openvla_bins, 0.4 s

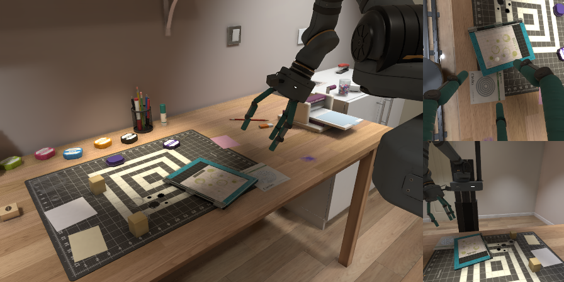R 146 -10 885, -44 84 34, -88 -47 2, 105. Camera 510, -1 -91 -42

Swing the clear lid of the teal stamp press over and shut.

done
